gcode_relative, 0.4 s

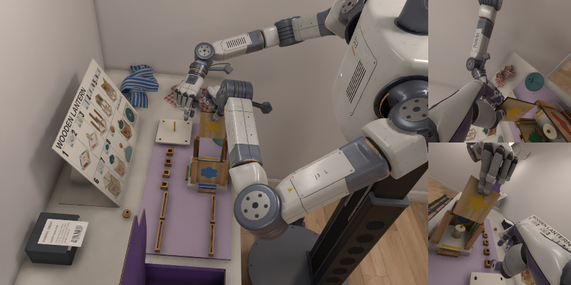R 531 -197 152, 7 42 -90, 33 85 42, 19, tips 15 23 125, 15 71 125, 7 44 74, -10 40 66, -21 39 59. L 446 -104 245, 30 -6 -95, 2 100 -6, 0, tips 16 -39 124, 23 -52 125, 8 -52 124, -10 -40 62, -20 -38 55. Base. Camera 477 733 997, -3 -69 -72, -100 -4 8

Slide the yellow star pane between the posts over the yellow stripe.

T1 G91 G1 X0.0 Y0.0 Z0.0 A0.0 B0.0 C0.0 S19.2
T2 G91 G1 X0.1 Y0.7 Z-9.8
